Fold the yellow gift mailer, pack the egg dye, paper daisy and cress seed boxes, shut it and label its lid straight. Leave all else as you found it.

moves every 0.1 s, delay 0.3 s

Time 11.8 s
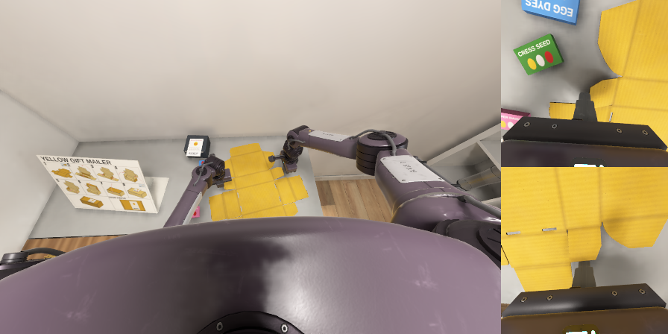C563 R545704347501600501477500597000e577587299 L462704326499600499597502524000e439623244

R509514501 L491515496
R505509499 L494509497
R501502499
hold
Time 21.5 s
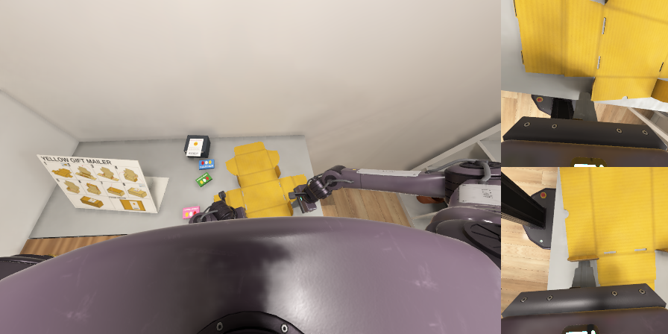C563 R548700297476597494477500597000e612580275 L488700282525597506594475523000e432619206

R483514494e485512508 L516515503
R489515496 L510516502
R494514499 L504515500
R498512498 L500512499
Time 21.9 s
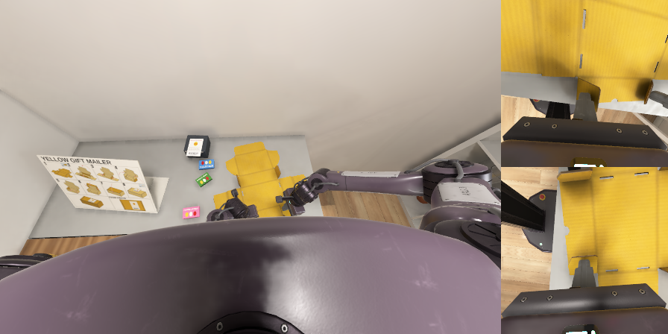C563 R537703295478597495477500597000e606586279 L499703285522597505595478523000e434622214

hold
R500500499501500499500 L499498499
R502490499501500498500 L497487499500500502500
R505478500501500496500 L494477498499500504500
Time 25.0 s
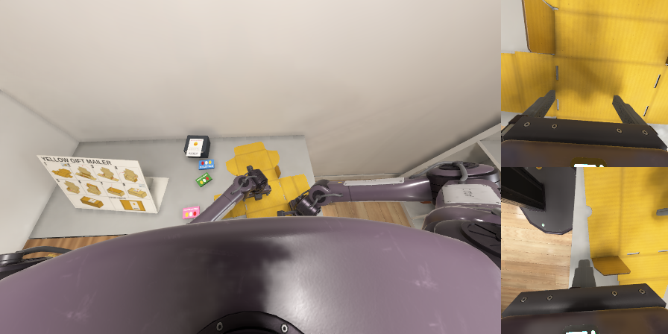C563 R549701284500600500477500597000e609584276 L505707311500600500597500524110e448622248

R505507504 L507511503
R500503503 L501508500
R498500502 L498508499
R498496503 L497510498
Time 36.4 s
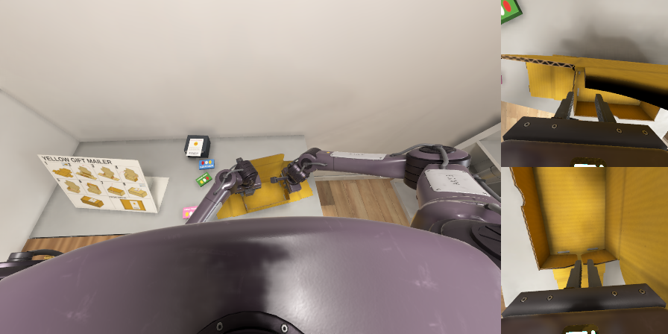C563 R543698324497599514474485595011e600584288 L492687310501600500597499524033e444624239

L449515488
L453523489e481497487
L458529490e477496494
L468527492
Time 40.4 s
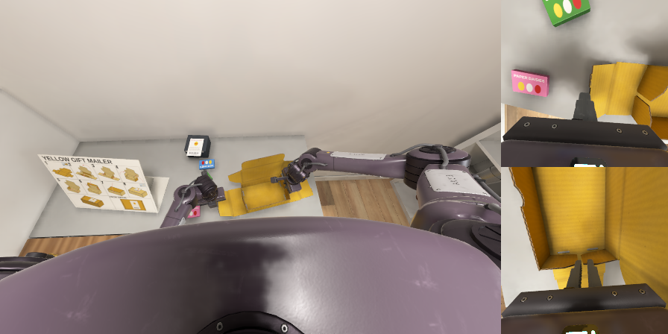C563 R544698324498599515474485595011e600584288 L459698302500600499597501524000e431623222

L486505497502501492500
L476513495503500488500e506498485
L475519494504500486500
L481525495504500485500
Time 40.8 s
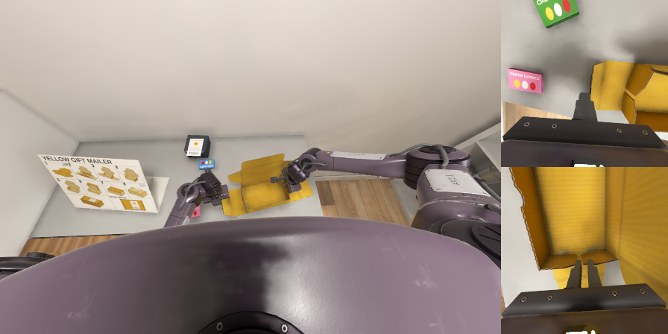C563 R543698324497599515474485595011e600584288 L462695303501600500597499523000e433623222

L493529498504500483500
L500523501503500486500
L501510501
hold
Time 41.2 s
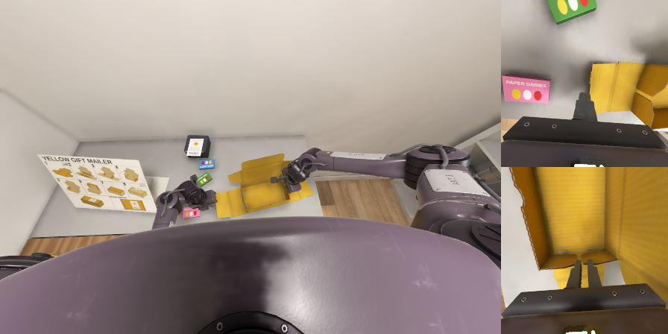C563 R543698324497599515474485595011e600584288 L452703300521598505595478522000e436623218

L500500500
L500500500500499500500
hold
L500500500500500500500
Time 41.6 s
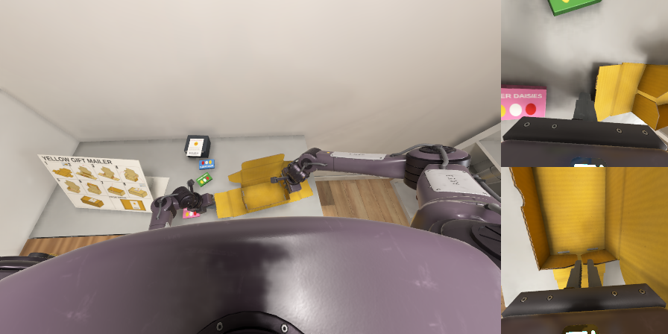C563 R543698324497599515474485595011e600584288 L452709301534594508591466522000e436623220

L503503501500500499500
L509506503501500498500
L513500505502500495500
L513487504502500493500
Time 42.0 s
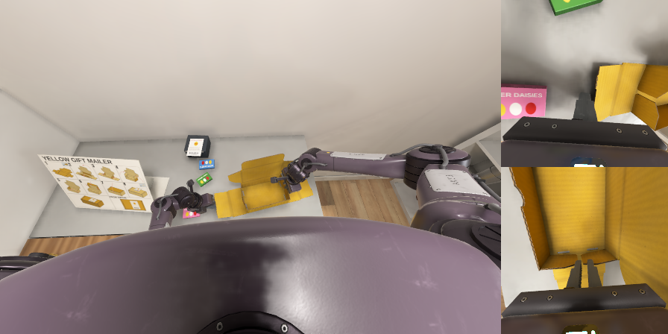C563 R543698324497599515474485595011e600584288 L452709300534594508591465522000e436623220

L514477504504498492500
L519473505509497492500
L520474505511495495522
L517477503510495499500
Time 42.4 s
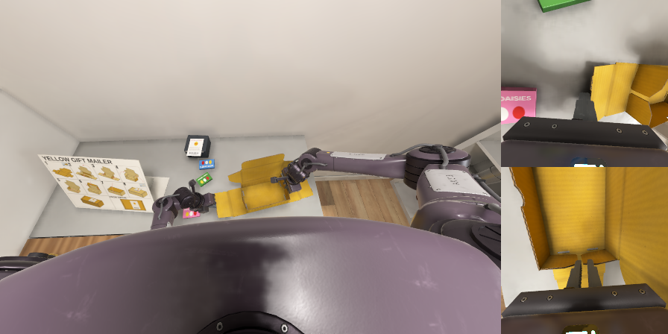C563 R543698324498599515474485595011e600584288 L457708302540591510589459522000e438623221

L514481503510495501540
R500510499 L512485504510494502540
L519487507510494502540
R500511499499500500500 L532487511510494502540
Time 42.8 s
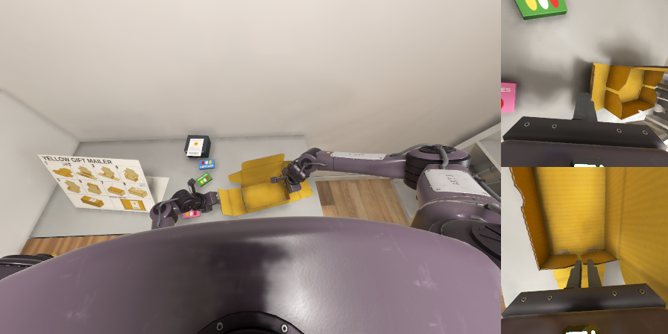C563 R543698324497599515474485595011e600584288 L464697304545586525584450521000e444622212

L541490513509494502540
L542497514508495502529
L539505515508496503500
L533511515508496503500
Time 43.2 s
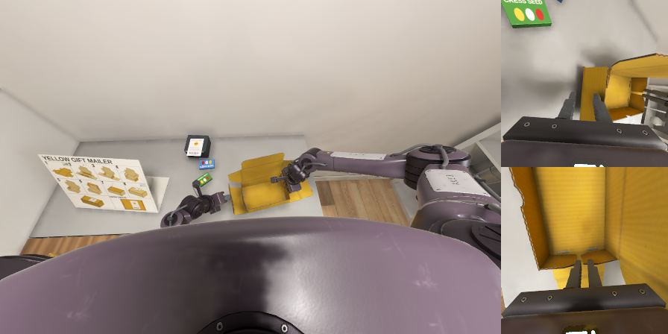C563 R543698325497599515474485595011e600584288 L473690306539582541584450520039e448617201

L525514514506496505490
L516516512503496509500
L507516509500498514483e504507517
L502514507498499517500e500508521
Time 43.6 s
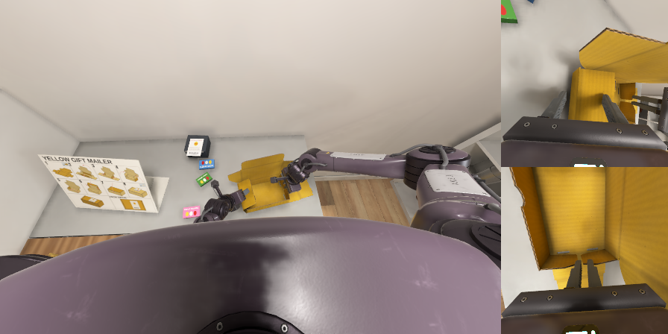C563 R543698324497599515474485595011e600584288 L489691312533577554584450520068e453617201

L498514506497499518500e496509525
L497514506498499517500e499508528
L498515505498499515496e502507528
L497515504499499514500e502506527
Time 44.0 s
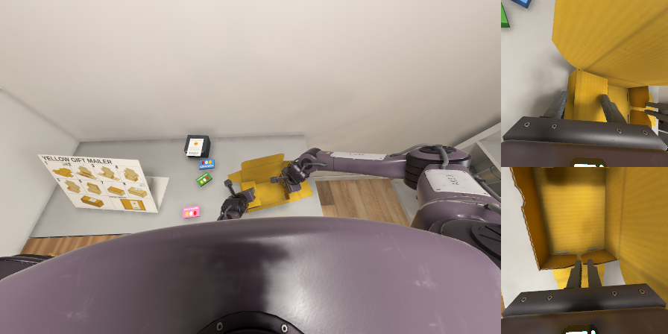C563 R543698324497599515474485595011e600584288 L494698316516581556592466522057e455619208

L496515504499500511486e501504523
L493513502499500507500e500502514
L496509501499500503500
hold
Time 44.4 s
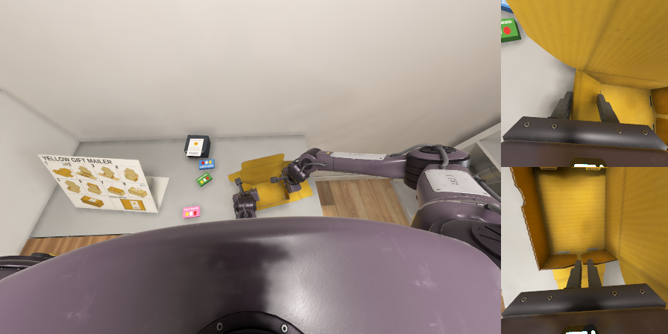C563 R543698324497599515474485595010e600584288 L493703318496583555597489523048e455622220

hold
hold
L495501500499500502474
L493501500498500503466
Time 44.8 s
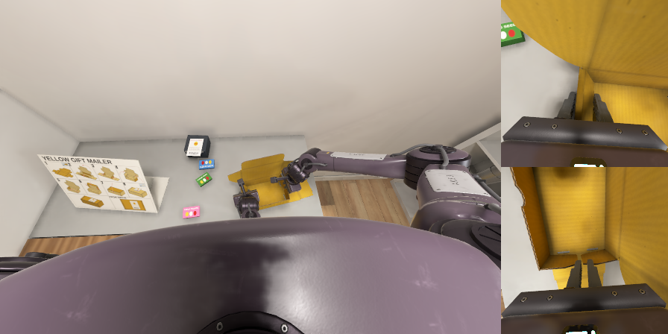C563 R543698324497599515474485595011e600584288 L491707318490584554597497524034e455623224

L495500501499500502500
hold
L496501501
hold
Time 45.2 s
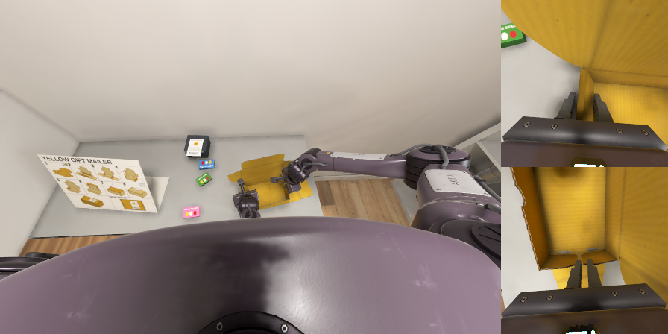C563 R543698324497599515474485595010e600584288 L490707318488584553597499523034e455623224

hold
hold
hold
hold
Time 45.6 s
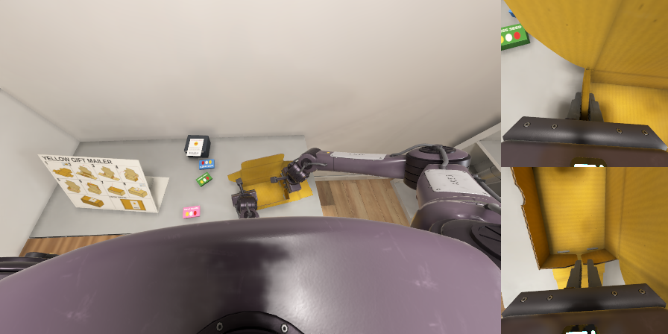C563 R543698325497599515474484595011e600584288 L489707318488584553597499524009e455623224

L502504501500500500510
L501506500
L501509500
L500511501
L499508502500500499491
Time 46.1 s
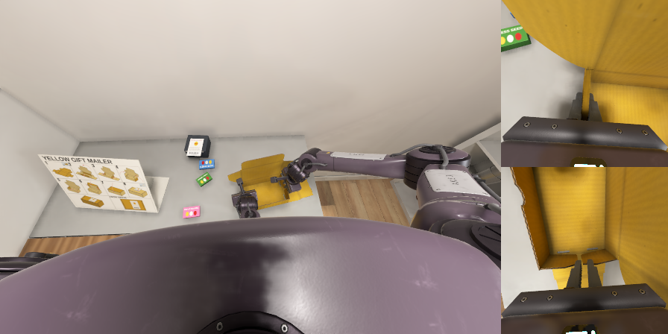C563 R543698325497599515474485595011e600584288 L489707318487584553597500524009e455623224

L499509502500500500489
L498509502
hold
L498508503
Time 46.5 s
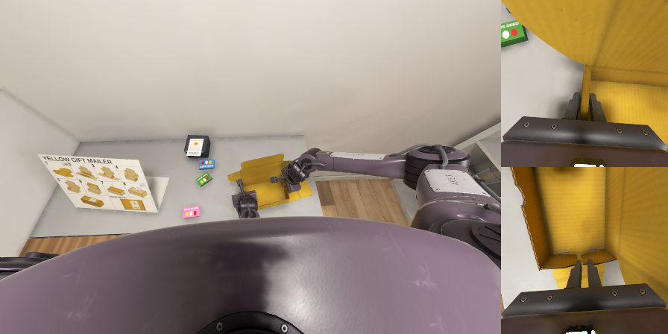C563 R543698325497599515474484595011e600584289 L489709318488585552597499523019e455623225

hold
hold
hold
L499508503503501501496
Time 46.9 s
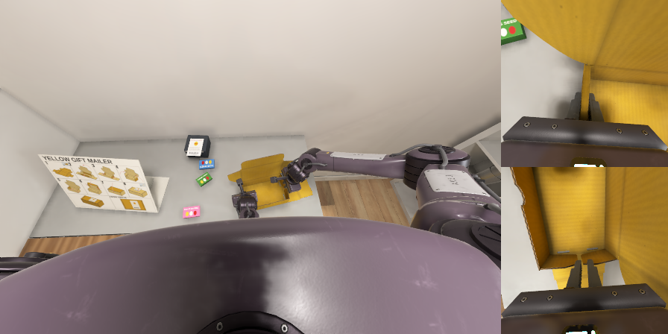C563 R543698325497599516474484595011e600584289 L489709318489585551597499523012e455623225

hold
hold
L499503504503501501506
L498498504
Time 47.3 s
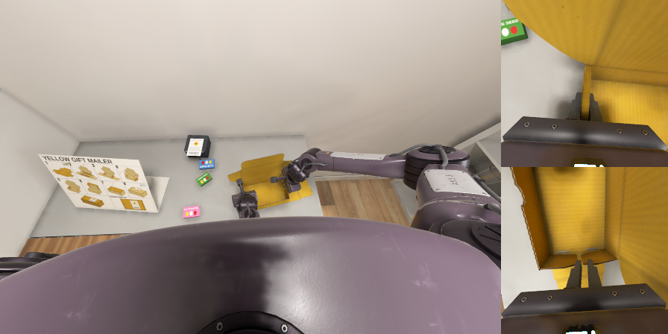C563 R543698325497599516474484595011e600584289 L489709318488585551597500524010e455623225

L498495504
L499492505503501501497
L500495503502500500493
L501499501501500500500
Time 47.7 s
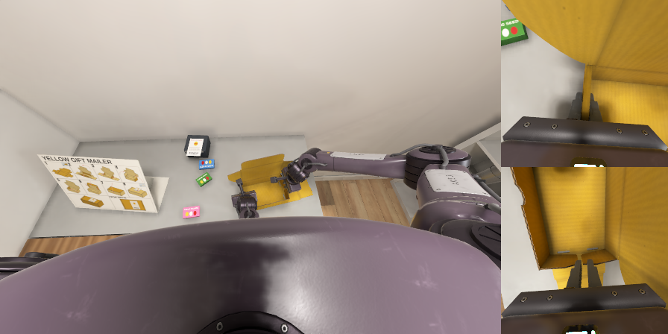C563 R543698324497599515474485595010e600584288 L488709317488585551597500524009e455623224

hold
hold
L502500501
L502500501501500500495
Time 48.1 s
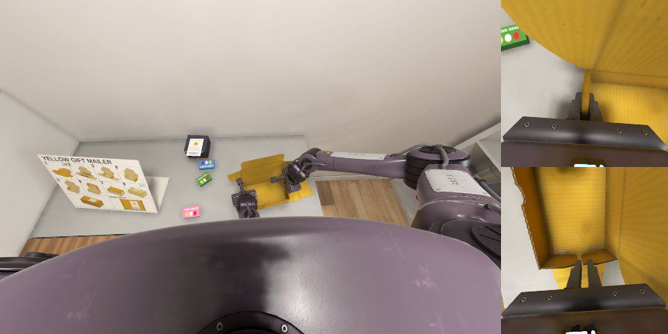C563 R543698324497599515474485595010e600584288 L488707318487584552597500523010e455623224

L502500501501500500495
L502500501501500500495
hold
L501501500501500499510
L500503500
L500505500
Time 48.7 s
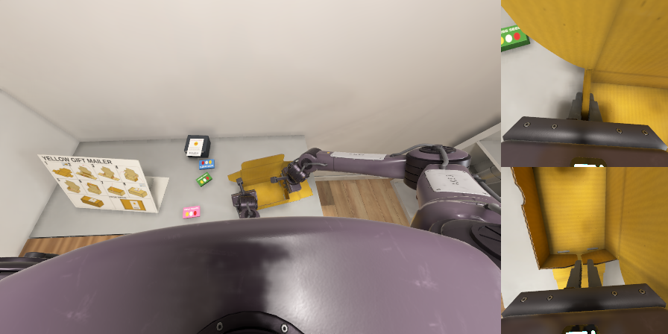C563 R543698324497599515474485595011e600584288 L489707318487584552597501523009e455623224

L499506501
L499507501
L499509500500500500491
L499510500500500501488
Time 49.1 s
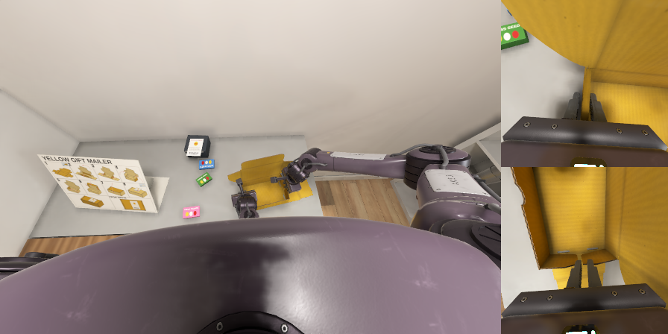C563 R543698324497599515474485595011e600584288 L488708318488584553597500523019e455623224

hold
hold
L498509501
hold
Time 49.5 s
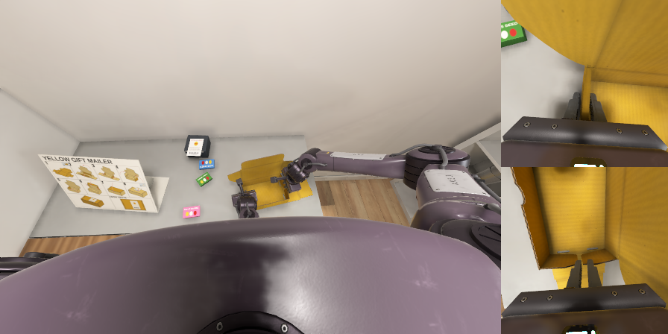C563 R543698325497599515474484595011e600584289 L489709319488585552597499523019e455623225

hold
hold
hold
R500496498
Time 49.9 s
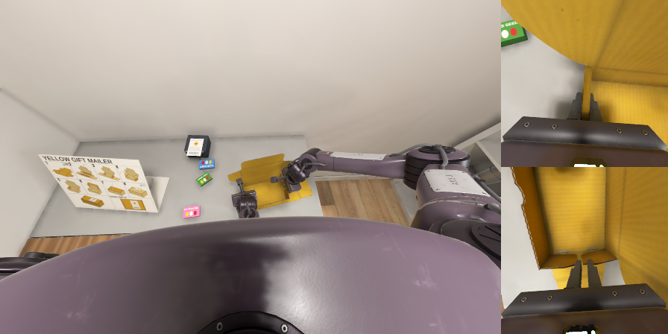C563 R543698325497599516474484595011e600584289 L489709319488585551597500524009e455623226

R501484498498501500490e505490502
R501481500498509501500
R503484501498518501500
R506488501497524501500
R509490502497528501500
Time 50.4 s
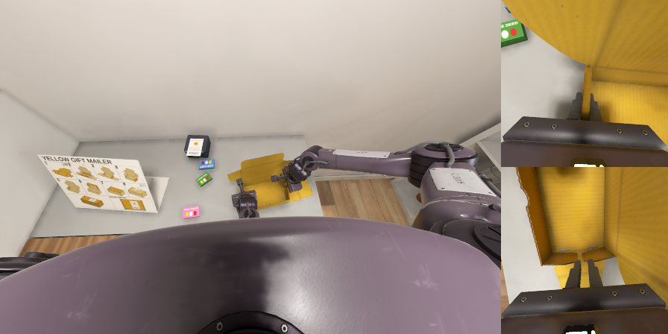C563 R543693324497599514477486596013e601582288 L489709318487585551597500523009e455623224

R511492503498529501500
R513495504498530501500
R515498504497530502500
R517500503497530502500
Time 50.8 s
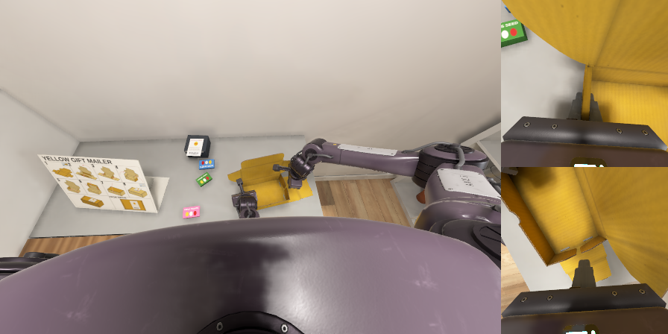C563 R547688325500599511514489598000e603581287 L489709318487585551597500523009e455623225

R518502503497530501500e504499496
R518503504498529501500e503499497
R519504504498529501500
R522506504497530501500
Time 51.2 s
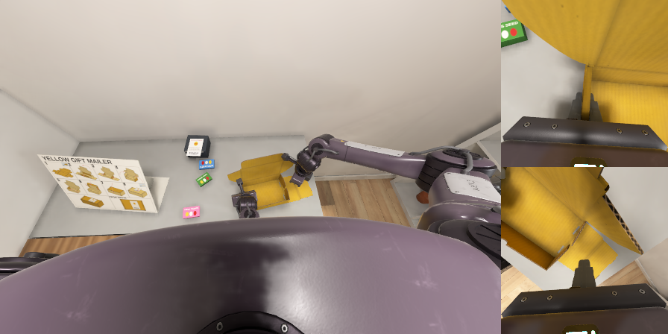C563 R554688326502600507557494582000e605582284 L488709318487585551597500523009e455623225

R525510505497530502500
R529515507498528502500
R533522507499520501500
R534527508499512500500
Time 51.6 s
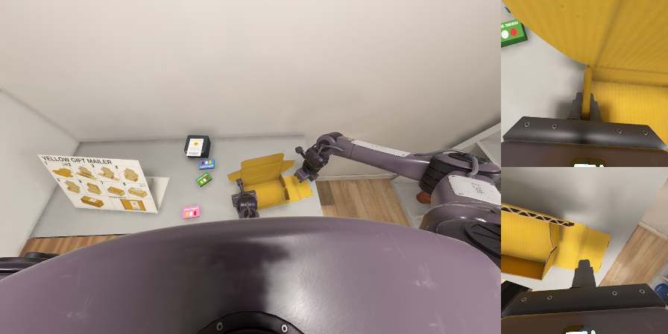C563 R563690328502600502587498549000e607582282 L488709318487585551597500523009e455623225

R527525507500506500500
R519518505
R509509502
hold
